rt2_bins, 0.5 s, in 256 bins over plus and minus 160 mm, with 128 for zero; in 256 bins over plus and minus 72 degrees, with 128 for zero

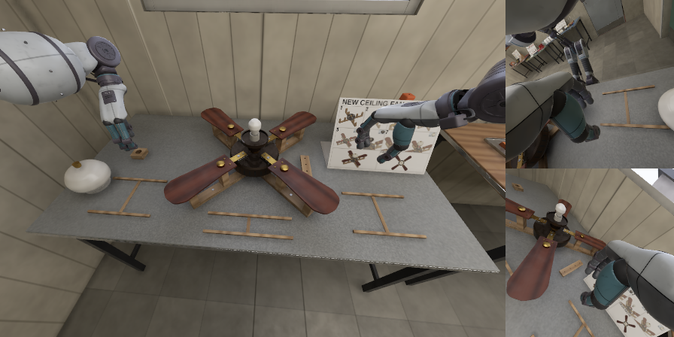R 646 -261 274, 1 0 -100, 85 52 1, 43, tips 21 26 153, 34 90 154, 9 90 155. L 639 520 214, 1 -1 -100, 85 53 0, 55, tips 22 -21 153, 33 -96 155, 9 -96 154. Base. Camera 217 13 619, 66 11 -75, 16 -99 0

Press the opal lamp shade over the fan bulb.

0 128 128 128 128 128 128 162 128 128 128 128 128 128 128 128 128 95 232 107 127 128 141 138 128 128 128 128 128 128 128 128 128 128 128 128
